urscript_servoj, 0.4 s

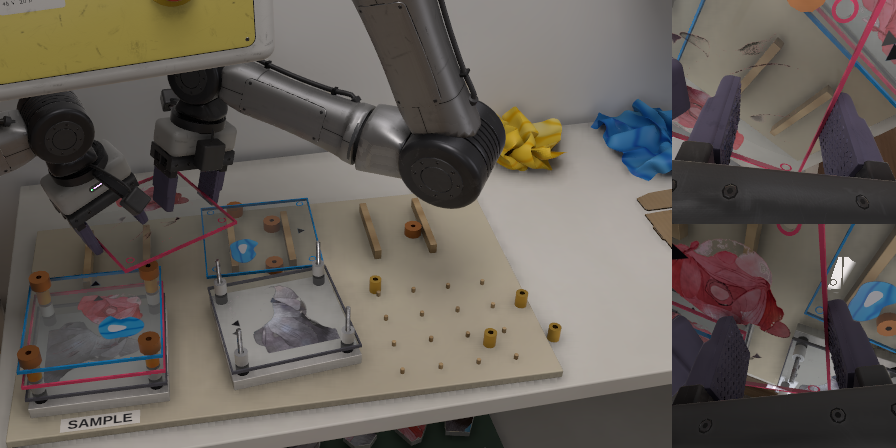R joints -11 25 -39 126 25 -94 30, 209 -98 931, -9 25 -96, 31 -91 -27, 57. L joints 9 25 -78 124 12 -86 -80, 173 4 930, 9 -25 -96, -31 91 -26, 57. Torso joints 634. Base. Camera -801 46 1628, 76 -26 -60, -33 -94 0
servoj([-0.1968, 0.4331, -0.6869, 2.1990, 0.4389, -1.6331, 0.5162]) # right
rq_move(100) # right
servoj([0.1647, 0.4435, -1.3647, 2.1671, 0.2019, -1.4961, -1.3904]) # left
rq_move(99) # left
set_torso([0.634])
set_base([0.000, 0.000, 0.0000])

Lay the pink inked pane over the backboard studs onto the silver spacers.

servoj([-0.1563, 0.5443, -0.7639, 2.2245, 0.5379, -1.6361, 0.2874]) # right
rq_move(103) # right
servoj([-0.0215, 0.3073, -1.3758, 2.1348, -0.0852, -1.5835, -1.1057]) # left
rq_move(103) # left
set_base([0.000, 0.000, 0.0001])
